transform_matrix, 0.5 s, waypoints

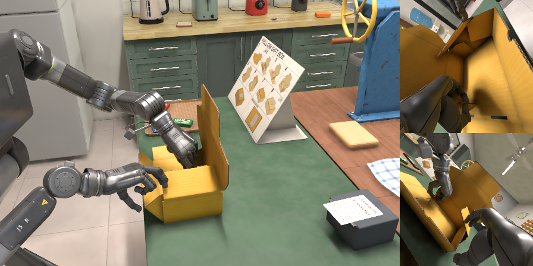R 430 -74 96, 51 17 -84, 68 52 52, 70, tips 15 4 125, 23 90 125, 6 89 126, -10 40 66, -22 39 60. L 500 137 30, 24 19 -95, -67 74 -2, 0, tips 14 -36 107, 19 -49 109, 7 -45 59, -10 -43 54, -22 -42 50. Base. Camera 620 -810 688, -7 87 -49, 100 6 -3
right matrix: -0.525 0.678 0.514 0.430 0.838 0.518 0.173 -0.074 -0.149 0.522 -0.840 0.096; gripper: 0.070; thumb: 0.015 0.004 0.125; index: 0.023 0.090 0.125; middle: 0.006 0.089 0.126; ring: -0.010 0.040 0.066; little: -0.022 0.039 0.060
left matrix: -0.704 -0.670 0.236 0.500 -0.643 0.742 0.190 0.137 -0.303 -0.018 -0.953 0.030; gripper: 0.000; thumb: 0.014 -0.036 0.107; index: 0.019 -0.049 0.109; middle: 0.007 -0.045 0.059; ring: -0.010 -0.043 0.054; little: -0.022 -0.042 0.050
base: 0.000 0.000 0.000

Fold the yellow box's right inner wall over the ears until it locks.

right matrix: -0.531 0.662 0.528 0.458 0.835 0.515 0.195 -0.054 -0.143 0.545 -0.826 0.086; thumb: 0.016 0.004 0.125; index: 0.025 0.088 0.126
left matrix: -0.711 -0.673 0.203 0.498 -0.650 0.739 0.177 0.139 -0.269 -0.006 -0.963 0.016; thumb: 0.021 -0.061 0.089; index: 0.024 -0.029 0.089; middle: 0.006 -0.045 0.063; ring: -0.010 -0.043 0.056; little: -0.022 -0.042 0.051
